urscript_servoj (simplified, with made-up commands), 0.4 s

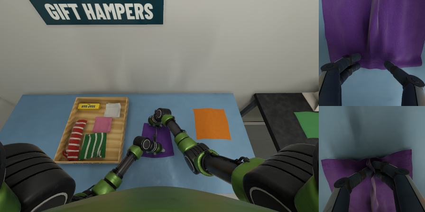R joints -27 12 60 35 -59 103, 469 23 14, 0 -9 -100, -4 -99 9, 0, tips 0 -6 142, 12 8 144, -12 8 144. L joints -33 -19 96 38 -61 106, 278 28 37, 0 2 -100, -4 -100 -2, 51, tips 0 36 145, 12 -32 146, -12 -33 146. Torso joints 801. Base. Head 0 60. Camera 97 1 990, 50 0 -87, 0 -100 0
right: servoj([-0.4667, 0.2163, 1.0412, 0.6167, -1.0239, 1.8055])
right: rq_move(255)
right: set_thumb([0.000, -0.006, 0.142])
right: set_index([0.012, 0.008, 0.144])
right: set_middle([-0.012, 0.008, 0.144])
left: servoj([-0.5684, -0.3372, 1.6787, 0.6677, -1.0598, 1.8495])
left: rq_move(151)
left: set_thumb([0.000, 0.036, 0.145])
left: set_index([0.012, -0.032, 0.146])
left: set_middle([-0.012, -0.033, 0.146])
set_torso([0.801])
set_base([0.000, 0.000, 0.0000])
set_head([-0.0008, 1.0516])

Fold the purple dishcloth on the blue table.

right: servoj([-0.4663, 0.2080, 1.0604, 0.6111, -1.0343, 1.8140])
right: set_thumb([0.000, -0.002, 0.141])
right: set_index([0.012, 0.004, 0.143])
right: set_middle([-0.012, 0.005, 0.143])
left: servoj([-0.5681, -0.3375, 1.6910, 0.6631, -1.0704, 1.8591])
left: rq_move(145)
left: set_thumb([0.000, 0.037, 0.146])
left: set_index([0.012, -0.035, 0.147])
left: set_middle([-0.012, -0.035, 0.146])
set_head([-0.0020, 1.0513])
